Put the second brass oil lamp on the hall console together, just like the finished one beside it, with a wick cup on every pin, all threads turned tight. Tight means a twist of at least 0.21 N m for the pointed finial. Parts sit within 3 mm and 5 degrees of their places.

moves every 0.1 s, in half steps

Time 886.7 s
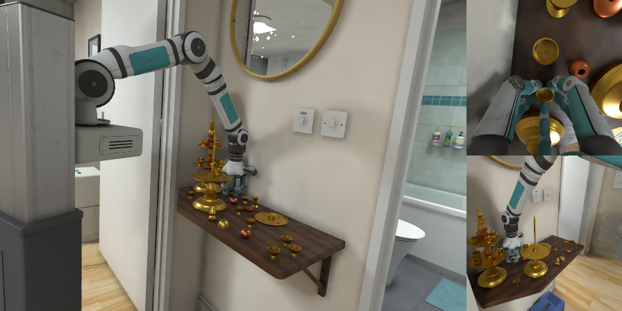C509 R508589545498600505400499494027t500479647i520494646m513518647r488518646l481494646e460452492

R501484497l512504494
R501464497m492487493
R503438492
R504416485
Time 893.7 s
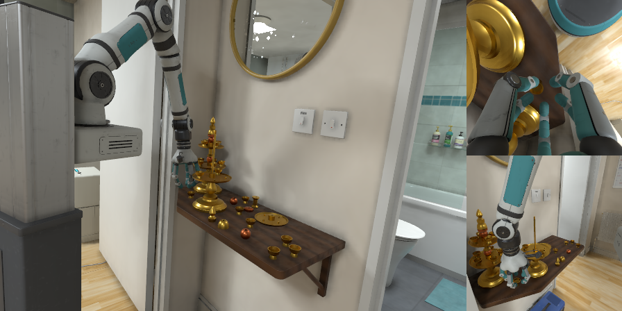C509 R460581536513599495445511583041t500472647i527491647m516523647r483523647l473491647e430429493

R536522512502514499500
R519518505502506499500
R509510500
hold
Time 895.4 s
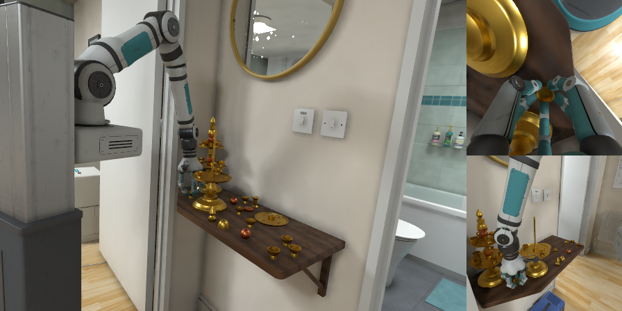C509 R465589537513599495448511585027t500480647i520494646m513519647r487518647l480493647e436436498

R495480498
R487462495
R468444481501500497500
R453434468
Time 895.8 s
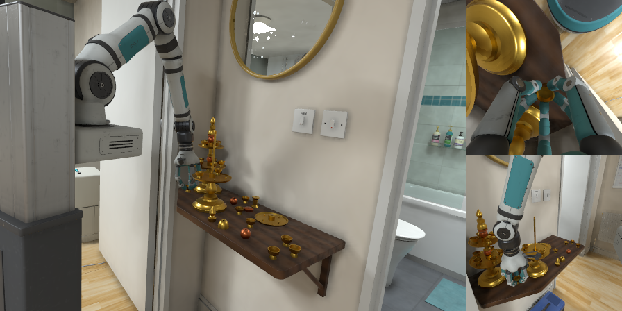C509 R461582536514599495449511585027t500480647i520494646m513519647r487518647l480493647e432430494

R469420470
R496410476
R522408475
R540414471
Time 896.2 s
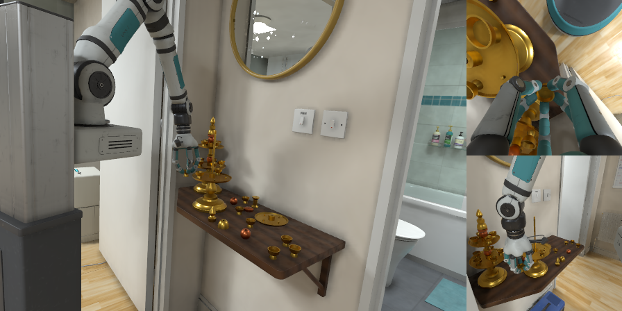C509 R460562529514599496449511585027t500480647i520494646m513519647r487518647l480493647e426418480

R553426468
R562440466498500501500
R561458469498498501500
R551476473
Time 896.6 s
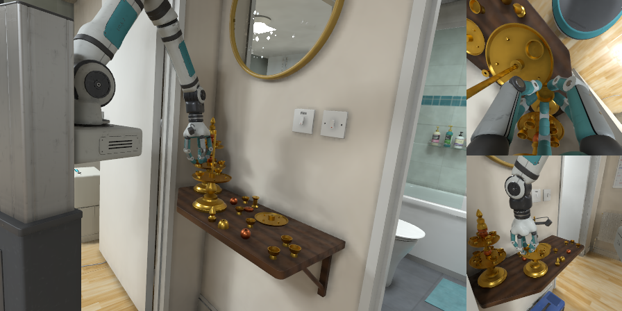C509 R473550523513599495448511585027t500480647i520494646m513519647r487518647l480493647e426412470

R534496483l512505493
R519508489500500500500
R508508494
R501502497500500500500
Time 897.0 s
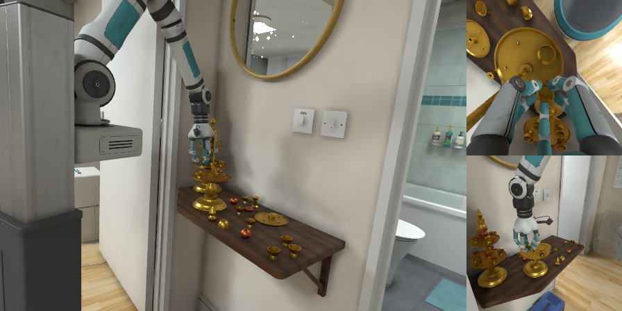C509 R477552521513599495448511585027t500480647i520494646m513519647r487518647l480494647e429413470

hold
R499498498
hold
hold
R501510497
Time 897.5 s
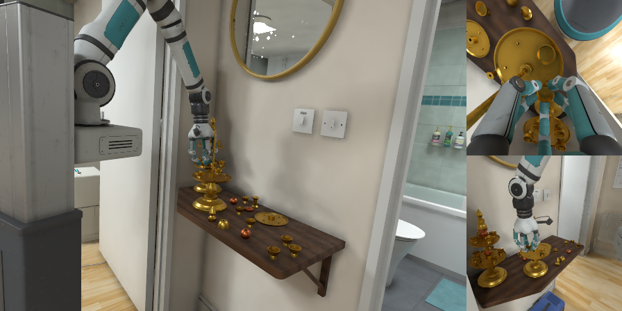C509 R476552521513599495448511585027t500480647i520494646m513519647r487518647l480494647e429413470

R500522496
R498524496
R499518498
R499514498m491488492r507488493l511506494
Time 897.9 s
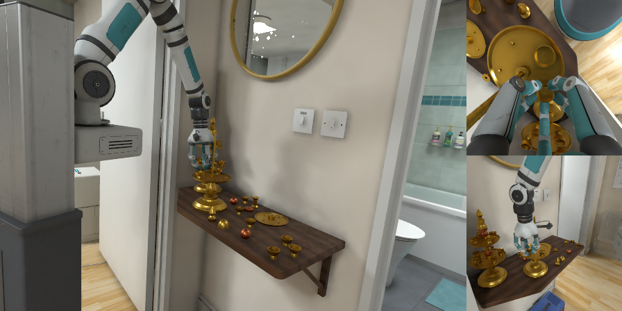C509 R476557521513599495448511585027t500480647i520494646m513519647r487518647l480494647e431415472

R501512497
hold
R499500498
hold
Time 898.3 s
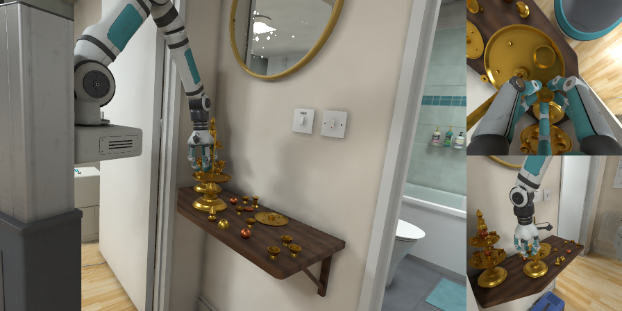C509 R476558521513599495448511585027t500480647i520494646m513519647r487518647l480494647e432416473

hold
Rt500507497i491502496m493491495r505491496l509504496
Rt500502499i497501499m498497499r502497499l503501499
Rt500499500i501500500m500501500r500501500l499500500
hold
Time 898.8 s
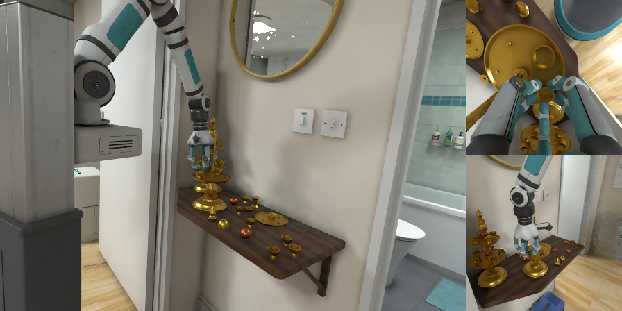C509 R476558521513599495448511585029t500479647i521494647m514519647r487518647l479493647e431416473

Rm500500499r500501499
Rt500499499i501500499m501500499r499500499l499500499
Rt500497500i503499500m502502500r498502500l497499500
Rt500493500i506498500m504504500r496504500l494498500
Rt500495500i504498500m503504500r497503500l496499500
Ri502499500m501501500r499502500
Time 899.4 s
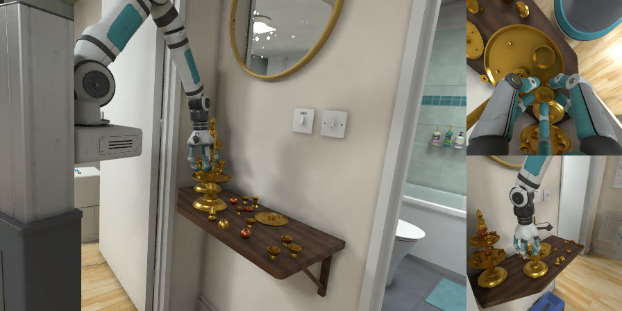C509 R476558521513599495448511585040t500472647i526492646m517523647r484522647l474492647e432416473

Rm499499500
hold
R501498497
hold
R498496496i501499500l499500500
R492482492500498500500m500501500
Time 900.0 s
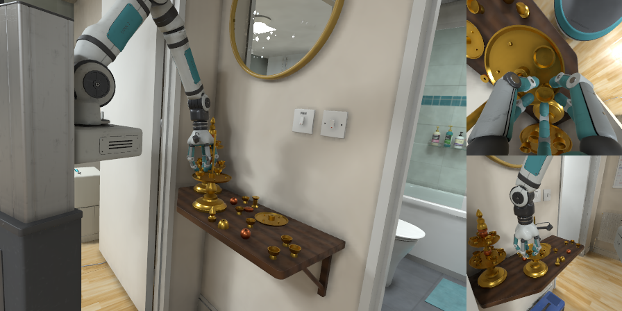C509 R476558521513599495448511584040t500472647i527492646m516522647r484523647l473492647e431416473

R484466483501496502500
R465464456502488504500
R454472431502480504500
R470484417502476505500
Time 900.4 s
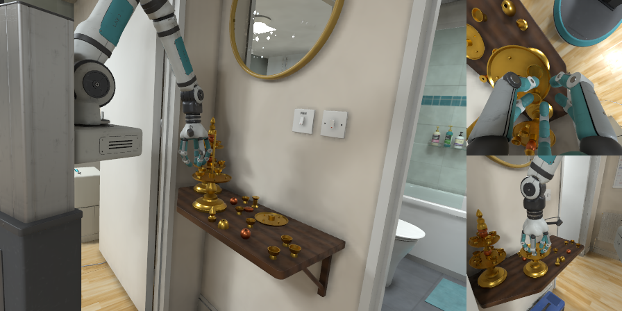C509 R469551511512599498438509578040t500472647i527491646m516523647r484523647l473492647e425410463

R499492418503476507500
R529498428501478508500
R553502442501480508500
R572508455501480508500
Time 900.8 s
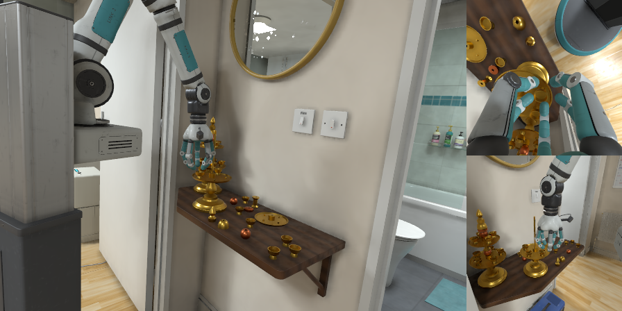C509 R476551497506600501426503567040t500472647i527491646m516523647r484523647l473492647e425407455

R583510461501478508500
R593516468501478508500
R601520475501478508500
R603530485501476508500
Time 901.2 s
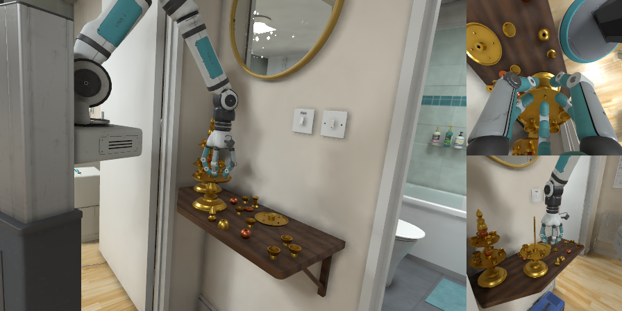C509 R497555491498600503416497554040t500472647i527491646m516523647r484523647l473492647e440413457

R602538492501476508500
R593548503501476508500
R583558514501476508500
R560572526503474507500
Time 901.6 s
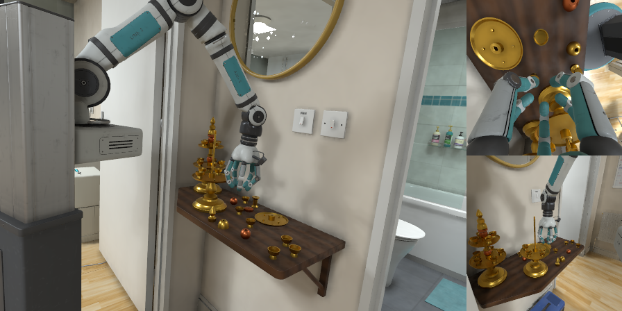C509 R516567493490599503408490538040t500472647i527491646m516523647r484523647l473492647e459426462

R537578534504474505500
R509570535503476503500
R490556533503482501500
R484540522502490499500
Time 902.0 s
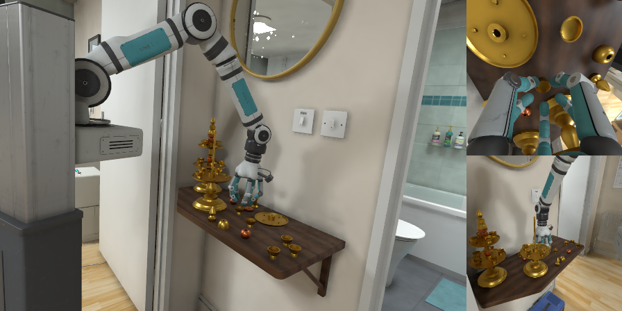C509 R518581500486599503404486523040t500472647i527491646m516523647r484523647l473492647e468439468

R488528512502494499500
R493514503
hold
hold
hold
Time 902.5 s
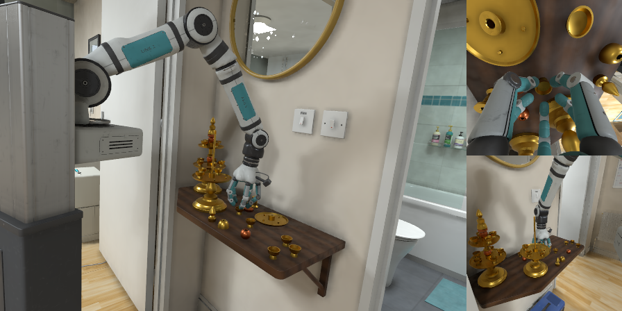C509 R516584501487599503403486521040t500472647i527491646m516523647r484523647l473492647e469442470

hold
R500508500
R500518500t500502500i499500500m499498500r501498500l502500500
R497520499t500506500i496502500m497495500r503496500l505501500
R497516499t500509500i492503500m495493500r505493500l509502500
